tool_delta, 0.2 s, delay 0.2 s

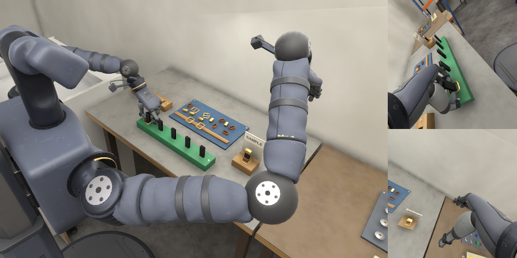R 282 469 657, 0 100 0, 73 0 68, 96, tips 15 -12 123, 21 106 124, 4 106 125, -13 107 122, -28 104 102. L -153 771 919, 0 100 0, -79 0 61, 15, tips 17 -26 107, 17 -67 108, 6 -45 63, -10 -42 56, -22 -41 51. Base. Camera 802, 2 66 75, 100 -3 0

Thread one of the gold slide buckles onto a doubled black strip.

R500500500 L500500503500500500485t500495498i501507498m500500500r500500500l501501501 B500500500
